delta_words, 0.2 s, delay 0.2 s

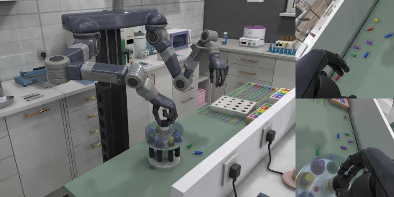R 56 491 960, 0 100 1, 97 0 23, 20, tips 13 27 124, 25 63 125, 3 61 124, -10 40 59, -21 40 54. L 327 429 1255, 0 100 0, -28 0 96, 46, tips 15 -16 125, 24 -77 126, 6 -77 126, -10 -40 66, -21 -39 60. Base. Camera 677, -1 38 93, 100 2 0

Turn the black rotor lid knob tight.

R up 1 cw 32 close 14t507540481i495479491m502482491r499501498l500502497 L right 0 tipaway 0 open 1t500500500i500501500m500500500r500500499l500500500 B500500500
